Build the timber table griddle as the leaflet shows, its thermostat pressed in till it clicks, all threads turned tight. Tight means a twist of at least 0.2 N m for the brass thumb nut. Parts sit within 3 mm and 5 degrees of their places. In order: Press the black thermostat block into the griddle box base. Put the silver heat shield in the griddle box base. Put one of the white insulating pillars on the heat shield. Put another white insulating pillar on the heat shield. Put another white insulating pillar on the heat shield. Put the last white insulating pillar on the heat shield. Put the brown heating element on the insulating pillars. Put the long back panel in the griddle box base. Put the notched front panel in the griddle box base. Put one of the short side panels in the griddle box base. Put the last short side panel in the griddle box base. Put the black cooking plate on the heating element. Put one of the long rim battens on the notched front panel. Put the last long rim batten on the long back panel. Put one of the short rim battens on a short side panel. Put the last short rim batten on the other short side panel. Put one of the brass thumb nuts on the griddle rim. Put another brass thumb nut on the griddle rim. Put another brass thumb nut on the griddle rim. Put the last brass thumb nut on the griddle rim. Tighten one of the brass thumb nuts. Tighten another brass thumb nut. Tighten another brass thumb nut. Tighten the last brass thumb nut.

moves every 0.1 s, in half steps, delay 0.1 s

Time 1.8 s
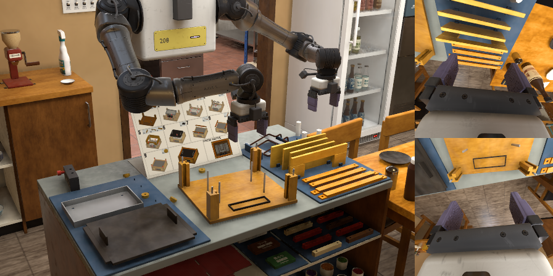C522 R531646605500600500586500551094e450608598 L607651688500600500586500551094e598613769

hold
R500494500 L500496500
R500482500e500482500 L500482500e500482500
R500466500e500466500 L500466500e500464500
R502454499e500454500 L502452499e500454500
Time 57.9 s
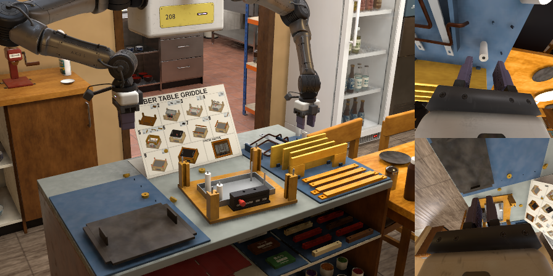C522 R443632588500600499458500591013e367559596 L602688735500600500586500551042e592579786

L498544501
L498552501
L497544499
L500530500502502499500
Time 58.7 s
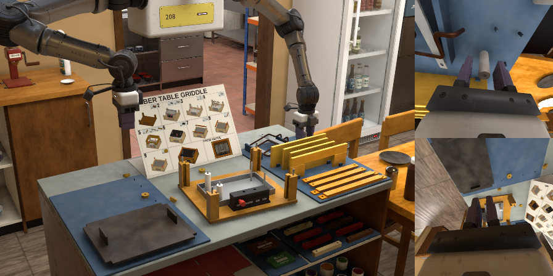C522 R443632588500600499458500591013e367559596 L602701735500600500586500550042e586591784

L500500500500500500460
L500500500500500500460
hold
L500500500500500500464
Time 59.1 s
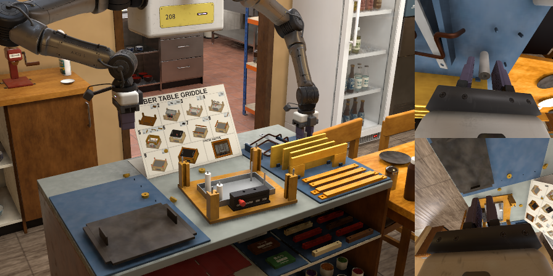C522 R443632588500600499458500591013e367559596 L601701735500600500586500551032e586591784

hold
hold
hold
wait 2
L500486500
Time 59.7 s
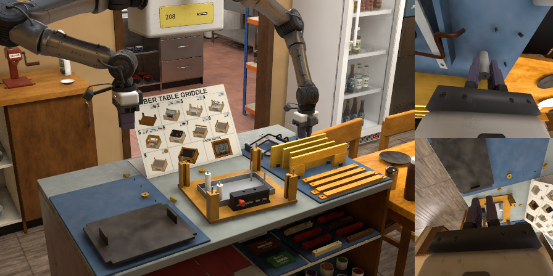C522 R443632588500600499458500591013e367559596 L601701735500600500586500551019e586591784

L500474500
L502466499
L499464498
L494448489
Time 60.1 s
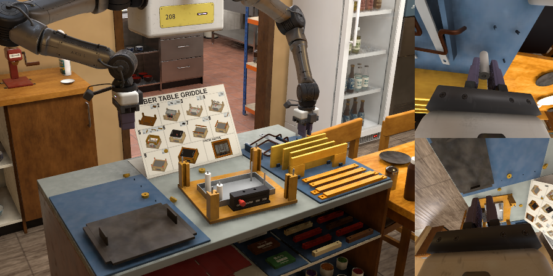C522 R443632588500600499458500591013e367559596 L602696735500600500586500551019e588587785

L489430478
L480424458
L470430438
L460444422
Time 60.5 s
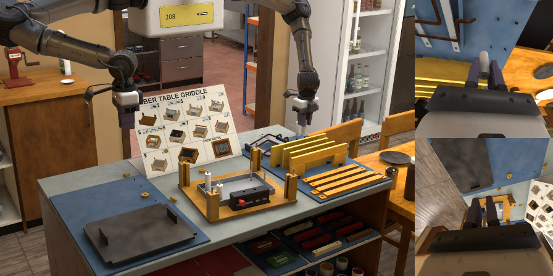C522 R443632588500600499458500591013e367559596 L599683730500600500586499550019e593577786

L457458413
L453474406
L452484402
L451490400
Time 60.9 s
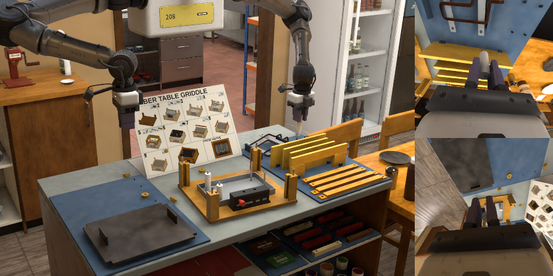C522 R443632588500600499458500591013e367559596 L590673713500600500586500551019e593585782

L452496402
L450500403500498500500
L450502405
L452500402
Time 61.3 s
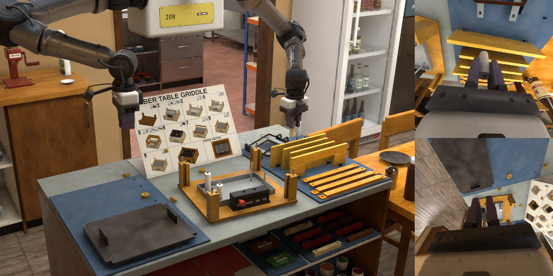C522 R443632588499600499458500591013e367559596 L580672692500600500586500551019e586604770

L452500402
L452502402
L450502403
L452502404
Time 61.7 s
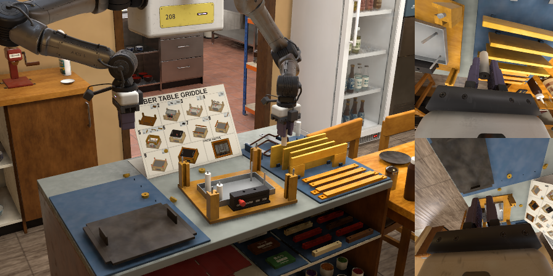C522 R443632588499600499458500591013e367559596 L570673671500600501586500551019e580619752

L452502402
L452504402
L450504405
L454508410
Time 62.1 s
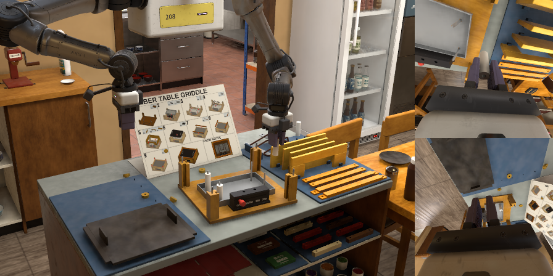C522 R443632588499600499458500591013e367559596 L559673650500600501586499551019e572628731

L459510419
L470514438498500501500
L481514462
L493510485
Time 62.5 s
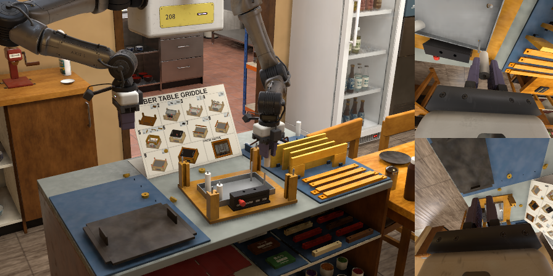C522 R443632588499600499458500591013e367559596 L551675633500600500586500551019e564631714

hold
L500500500
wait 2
L501506502
L499512503
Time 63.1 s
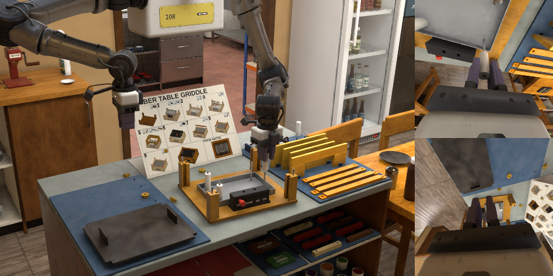C522 R443632588500600499458500591013e367559596 L550677631500600500586500551019e563631712

L499516503
L500518500
L500522500
L500526500
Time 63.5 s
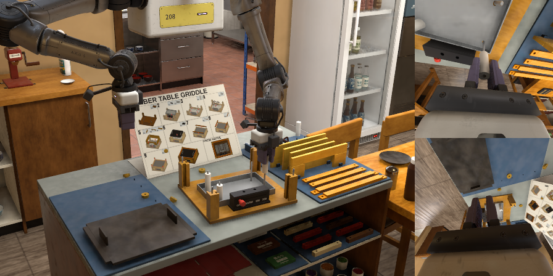C522 R443632588500600499458500591013e367559596 L550680631500600500586500551019e563631712

L500532500
L500538500
L498540501
L498540501
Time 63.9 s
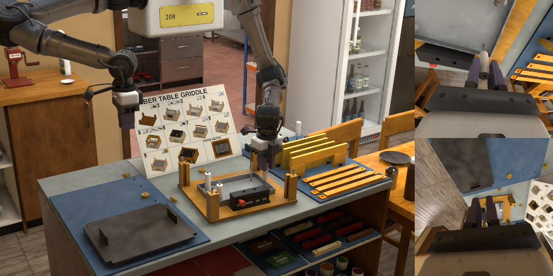C522 R443632588500600499458500591013e367559596 L550687631500600500586500551019e561632712

L500540500
L502538499
L500530500
L500522500
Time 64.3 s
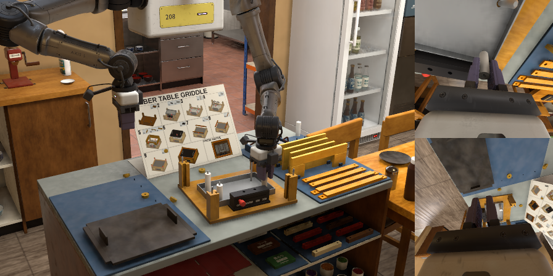C522 R443632588500600499458500591013e367559596 L550696631500600500586500551019e559632711

hold
hold
L500502500
hold
L500502500500500500510
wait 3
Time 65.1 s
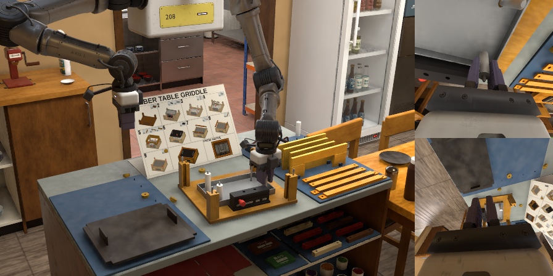C522 R443632588500600499458500591013e367559596 L550698631500600500586500551019e558633710

hold
hold
L500496500
L500484500
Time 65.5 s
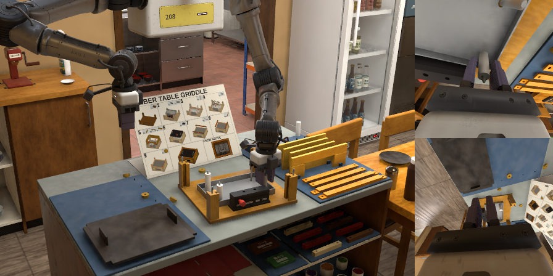C522 R443632588500600499458500591013e367559596 L550698631500600500586500551029e558633710

L500470500
L500464500
L501464502
L503456510e520494510
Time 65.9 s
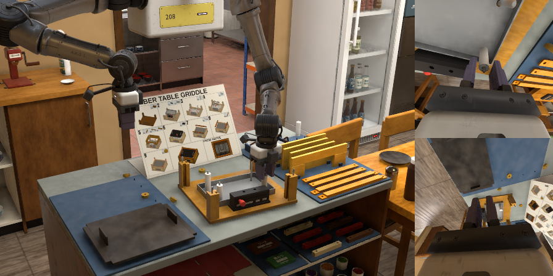C522 R443632588500600499458500591013e367559596 L550692631500600500586500551029e559632711

L509448522
L519446544
L527452569503500501513
L533466590
